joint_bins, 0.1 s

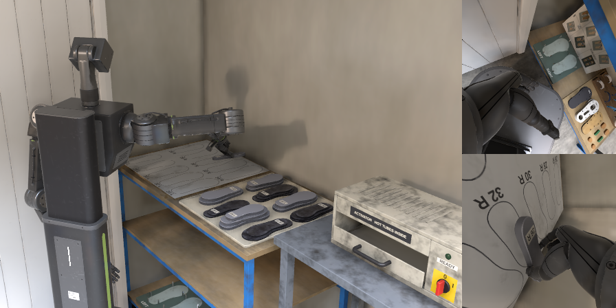R joints 99 66 -120 106 44 -41 5, 566 -352 911, 34 -55 -77, 69 70 -19, 25, tips 13 14 104, 13 64 105, 6 38 53, -9 36 47, -18 35 43. L joints -22 3 -24 55 62 -14 30, 155 11 470, -3 -88 -48, -53 -39 75, 81, tips 13 10 103, 18 -89 104, 3 -90 105, -10 -90 102, -24 -88 86. Torso joints 713. Base. Camera -1619 -1105 1804, 88 30 -36, 32 -95 0

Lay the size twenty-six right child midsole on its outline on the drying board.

124 116 132 119 129 130 132 31 128 128 128 128 128 128 128 128 128 128 128 128 128 128 128 128 128 128 128 128 128 128 255 128 128 128 128 128 128 128 128 128 128 128 128 128 128 128 128 128 128 128
